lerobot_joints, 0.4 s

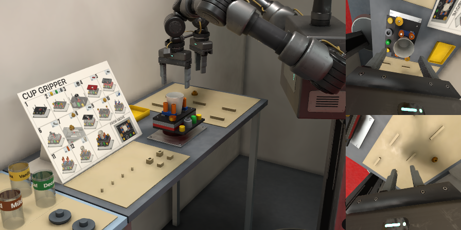R joints 128 40 -119 124 -72 22 142, 442 -277 171, 0 0 -100, 49 -87 0, 36. L joints 121 -7 -112 76 -72 36 55, 532 -22 195, -2 -1 -100, 88 -47 -1, 86. Torso joints 666. Base. Camera 455 1579 728, 5 -92 -38, -100 -5 0
{"right_j1.pos": 128.4, "right_j2.pos": 39.8, "right_j3.pos": -118.5, "right_j4.pos": 124.1, "right_j5.pos": -71.6, "right_j6.pos": 22.4, "right_j7.pos": 141.6, "right_grip.pos": 33, "left_j1.pos": 120.6, "left_j2.pos": -6.8, "left_j3.pos": -112.1, "left_j4.pos": 76.2, "left_j5.pos": -71.5, "left_j6.pos": 36.4, "left_j7.pos": 54.8, "left_grip.pos": 78, "t1.pos": 665.6, "forward.pos": 0.0, "left.pos": 0.0, "turn_left.pos": 0.0}

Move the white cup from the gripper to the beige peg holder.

{"right_j1.pos": 128.3, "right_j2.pos": 39.7, "right_j3.pos": -118.5, "right_j4.pos": 124.1, "right_j5.pos": -71.6, "right_j6.pos": 22.3, "right_j7.pos": 141.6, "right_grip.pos": 33, "left_j1.pos": 120.4, "left_j2.pos": -6.9, "left_j3.pos": -112.2, "left_j4.pos": 76.8, "left_j5.pos": -71.5, "left_j6.pos": 35.3, "left_j7.pos": 55.4, "left_grip.pos": 78, "t1.pos": 665.6, "forward.pos": 0.0, "left.pos": 0.0, "turn_left.pos": 0.0}
